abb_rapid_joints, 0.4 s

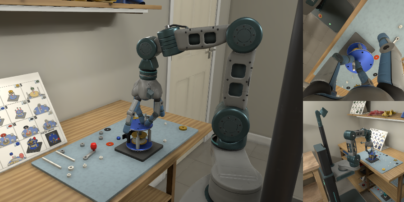R joints 61 -79 -9 117 3 69 19, 418 -64 132, 5 0 -100, 100 -6 5, 1, tips 0 -10 157, 97 0 156, 0 10 157, -98 0 156. Torso joints 523. Base. Camera -105 641 507, 55 -77 -32, -81 -58 2
MoveAbsJ [61.3,-79.5,-8.8,117.2,3.1,69.2,19.0], vmax, fine, tool0;
g_MoveTo 1.1;
Set_thumb [0.0,-10.1,156.8];
Set_index [97.5,0.0,155.7];
Set_middle [0.0,10.0,157.2];
Set_ring [-97.9,0.0,156.0];
Set_torso [522.7];
Set_base [0.0,0.0,0.0];

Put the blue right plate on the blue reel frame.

MoveAbsJ [61.7,-79.2,-8.8,117.6,1.7,68.4,19.4], vmax, fine, tool0;
g_MoveTo 0.0;
Set_thumb [0.0,11.0,143.8];
Set_index [97.1,0.0,155.8];
Set_middle [0.0,-21.9,132.8];
Set_ring [-97.6,0.0,156.1];
